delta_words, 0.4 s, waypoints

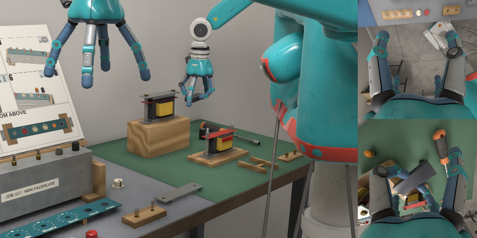R 72 343 1569, 0 100 1, 92 0 -40, 23, tips 0 -29 111, 78 0 121, 0 8 111, -76 0 121. L -120 134 778, 0 100 0, 4 0 100, 126, tips 0 73 123, 73 0 123, 0 -73 123, -73 0 123. Base. Camera 1324, 1 25 97, 100 -3 0

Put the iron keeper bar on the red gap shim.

R right 53 up 2 near 144 cw 12 close 15t500509495i500500500m500486488r500500500 L right 0 tipaway 0 B500500500
